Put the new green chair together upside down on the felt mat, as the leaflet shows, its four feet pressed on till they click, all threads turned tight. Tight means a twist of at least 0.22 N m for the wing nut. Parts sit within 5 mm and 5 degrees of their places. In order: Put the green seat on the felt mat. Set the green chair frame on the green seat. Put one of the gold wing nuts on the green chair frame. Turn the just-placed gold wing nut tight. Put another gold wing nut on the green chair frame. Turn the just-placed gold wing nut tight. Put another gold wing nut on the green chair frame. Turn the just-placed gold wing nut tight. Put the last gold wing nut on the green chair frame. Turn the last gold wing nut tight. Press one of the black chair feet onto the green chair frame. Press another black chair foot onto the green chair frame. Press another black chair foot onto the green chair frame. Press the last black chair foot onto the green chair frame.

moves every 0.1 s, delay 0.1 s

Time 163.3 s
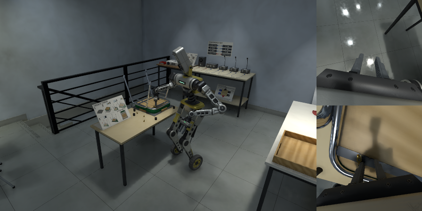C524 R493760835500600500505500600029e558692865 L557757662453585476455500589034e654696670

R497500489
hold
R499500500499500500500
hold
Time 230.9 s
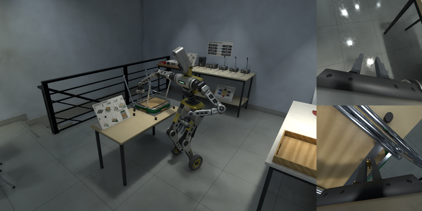C524 R440749868500600500402500482014e501656863 L555757662453585477456500590034e652696669

hold
hold
hold
R500508499
R500516499
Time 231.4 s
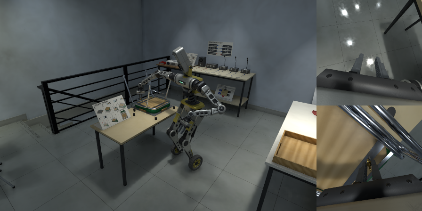C524 R441752870500600500402501482014e501658862 L555757662453585477456500590034e652696669

R500517500
R501513501
R501511500500500501500
R500510500
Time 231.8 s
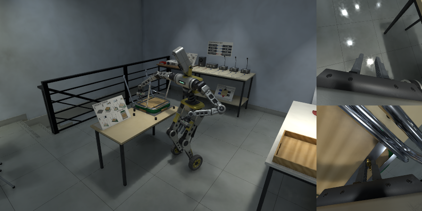C524 R441758870501600500402501482014e499662860 L555757662453585477456500590034e652696669

hold
R500507500
hold
hold
R500497500
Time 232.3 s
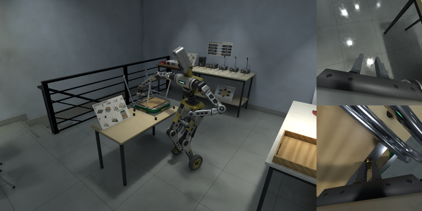C524 R441759870499600500402500482014e499662860 L555757662452585477456500590034e652696669

R500487499
R499479500
R500479500
R500488500
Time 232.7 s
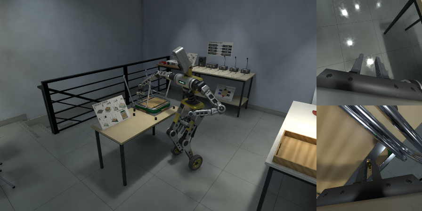C524 R441754870500600500402500482014e500659862 L555757662453585477456500590034e652696669

hold
hold
hold
R500509500
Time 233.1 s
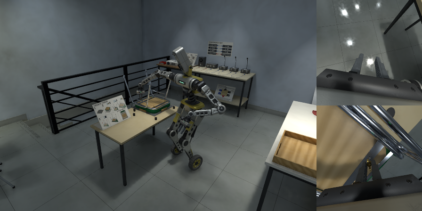C524 R441751870500600500402500482014e501657863 L555757662453585477456500590034e652696669

R501518500
R501519500
R500514501
R500512501
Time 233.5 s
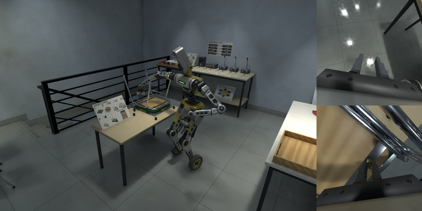C524 R441758870500600500402500482014e499661861 L555757662453585477456500590034e652696669

R500511500
hold
hold
hold
R500498500
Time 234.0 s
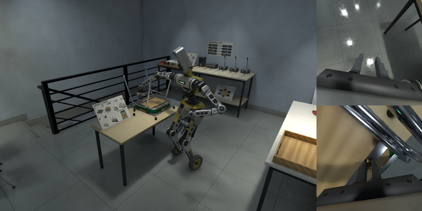C524 R441759870499600500402499482014e499663860 L555757662452585477456500590034e652696669

R500488500
R500480500
R500479500
R500488499
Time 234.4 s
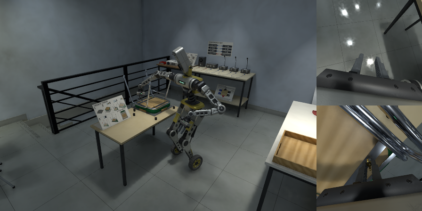C524 R441755870500600500402500482014e500659862 L555757662453585477456500590034e652696669

hold
hold
hold
R500510501
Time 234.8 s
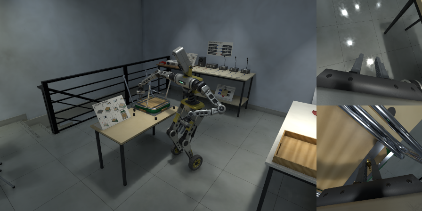C524 R441752870500600500402500482014e501657863 L555757662453585477456500590034e652696669

R500518501
R500518501
R501514501
R500512500
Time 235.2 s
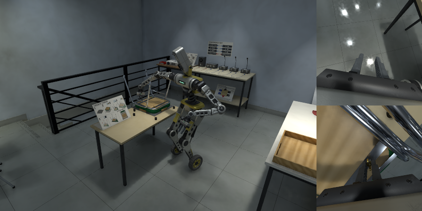C524 R441758870500600500402500482014e499661861 L555757662453585477456500590034e652696669

R500511500
R500510500
hold
hold
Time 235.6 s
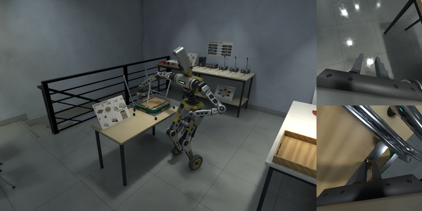C524 R441760870499600500402499482014e499663860 L555757662452585477456500590034e652696669

R500509499
R500507499
R500499499
R499489499
R499480499
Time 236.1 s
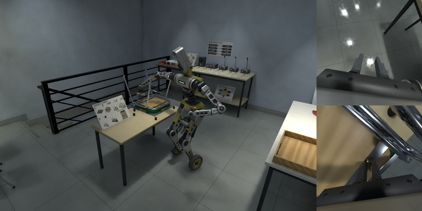C524 R441759870500600500402500482014e499662860 L555757662453585477456500590034e652696669

R500479500
R500489500
R500497500
hold
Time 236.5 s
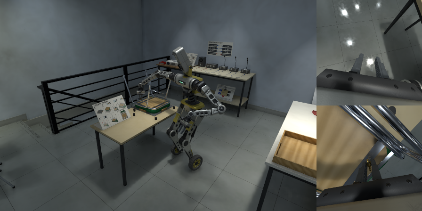C524 R441752870500600500402500482014e501658863 L555757662453585477456500590034e652696669

hold
R499508501
R498515502
R499516502
R500512501
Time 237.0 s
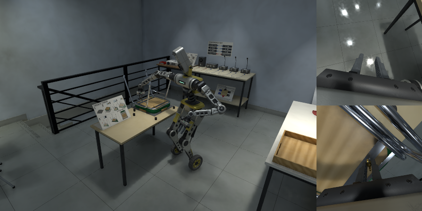C524 R440756870500600500402500482014e500660861 L555757662453585477456500590034e652696669

R500511501
R500510500
R500506500
R500502500
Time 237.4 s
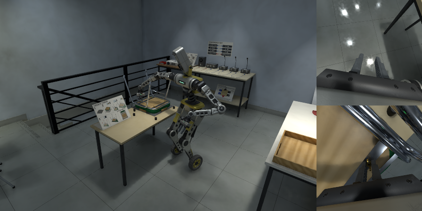C524 R440761871500600500402500482014e498664860 L555757662453585477456500590034e652696669

hold
hold
R500500500500517500500
R500500500500535500500
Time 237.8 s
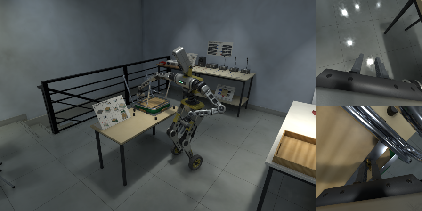C524 R440761870500600500402500482014e498664859 L555757662453585477456500590034e652696669

R500500500500541500500
R500500500500542500500
R500500500500542500500
R499500500500539500516
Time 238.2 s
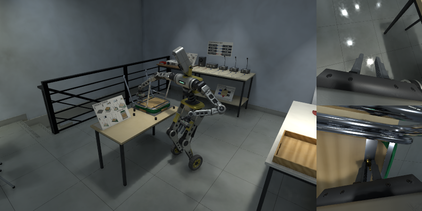C524 R441761870500600500411500546014e498664859 L555757662453585477456500590034e652696669

R499500501500524500500
hold
R500500499
R501499499
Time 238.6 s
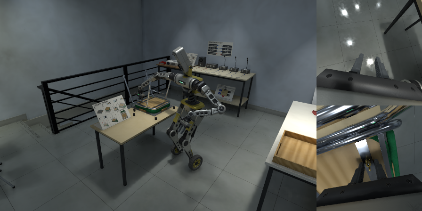C524 R440761871500600500429500570030e498664859 L555757662453585477456500590034e652696669

R502496497
R505493496
R508495501500498500500
R511498508500496499500
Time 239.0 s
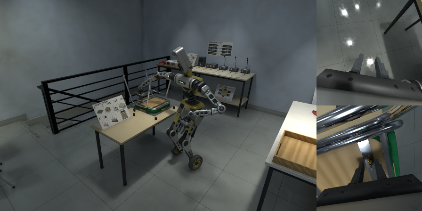C524 R441759869500600500428500570030e499662861 L555757662453585477456500590034e652696669

R513500504500495500500
R513500497500494500500
R512500493500494500500
R510501488499494499500
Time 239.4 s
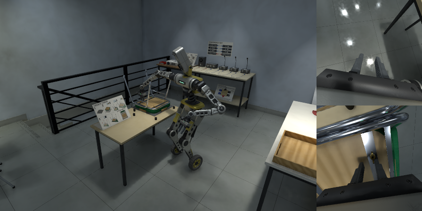C524 R447759871499600501423499563031e502657864 L555757662453585477456500590034e652696669

R502501486499495499500
R495501487500495499500
R492500487500494500500
R489500485499494501500
